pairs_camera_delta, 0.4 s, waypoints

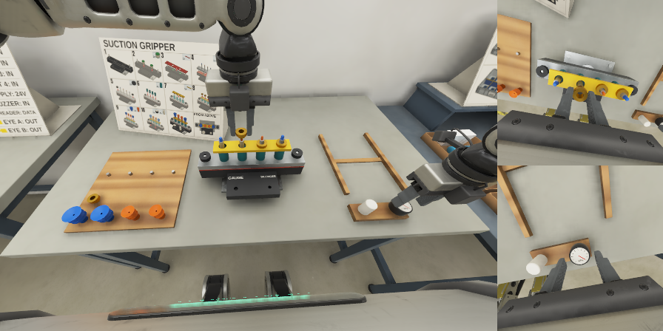R 390 85 398, 0 61 79, 100 -4 4, 53. L -17 -82 378, 0 61 79, 100 -3 3, 26. Base. Head -3 52. Camera 425, 0 -61 -79

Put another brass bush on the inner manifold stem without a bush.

R: position x=-1 y=-1 z=-1 | L: position x=+0 y=+6 z=+8 rotation rx=-0.3 ry=-0.5 rz=-0.3 grip=-10 | base forward=+0 left=+0 turn_left=+0.0 | head pan=+0.0 tilt=-0.1
